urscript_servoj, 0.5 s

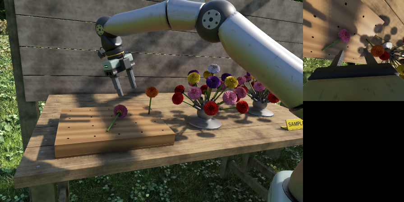R joints -1 50 1 51 -13 95 8, 657 -38 157, -26 -22 -94, -8 -97 25, 62. Torso joints 421. Base. Camera 205 537 349, 49 -82 -30, -84 -53 8
servoj([-0.0122, 0.8733, 0.0111, 0.8917, -0.2259, 1.6500, 0.1478])
rq_move(110)
set_torso([0.421])
set_base([0.000, 0.000, 0.0000])

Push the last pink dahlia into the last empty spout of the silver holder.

servoj([0.1654, 0.9703, 0.0527, 0.7319, 0.0997, 1.7263, 0.4724])
set_base([0.000, 0.000, -0.0002])
